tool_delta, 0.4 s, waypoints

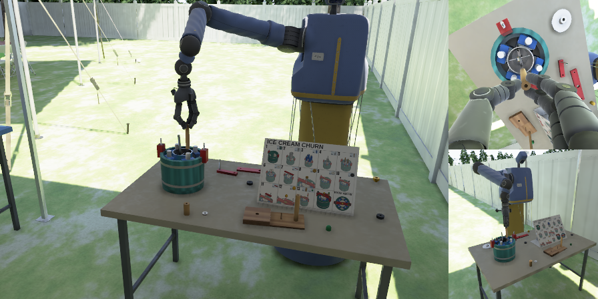R -168 500 1681, 3 100 4, 69 -5 72, 4, tips 0 -13 176, 15 14 178, -15 12 177. Base. Camera 822, 0 35 94, 100 -1 0

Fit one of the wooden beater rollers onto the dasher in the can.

R514492509495494500496t500510496i500492497m500494498
